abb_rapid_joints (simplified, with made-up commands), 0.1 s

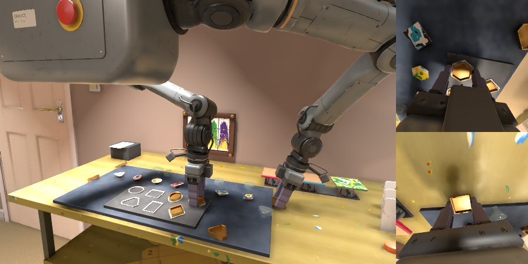R joints 70 67 -111 94 -43 5 18, 389 -374 23, 1 29 -96, -99 -11 -4, 42. L joints 71 -14 -114 85 -69 -17 100, 272 -122 40, 0 0 -100, -100 0 0, 53. Torso joints 664. Base. Camera -350 -341 387, 92 33 -20, 34 -94 2
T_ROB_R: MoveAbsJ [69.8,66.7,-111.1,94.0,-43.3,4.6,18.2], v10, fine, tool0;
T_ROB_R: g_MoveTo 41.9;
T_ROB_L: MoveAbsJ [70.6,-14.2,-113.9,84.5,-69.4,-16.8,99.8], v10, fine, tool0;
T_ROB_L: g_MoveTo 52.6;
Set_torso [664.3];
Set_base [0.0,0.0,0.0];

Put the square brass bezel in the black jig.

T_ROB_R: MoveAbsJ [71.3,68.0,-110.3,97.0,-45.5,3.5,19.4], v150, fine, tool0;
T_ROB_R: g_MoveTo 34.2;
T_ROB_L: MoveAbsJ [72.1,-12.6,-112.7,87.6,-70.5,-16.8,100.4], v150, fine, tool0;
T_ROB_L: g_MoveTo 66.6;
Set_base [0.0,0.2,0.0];
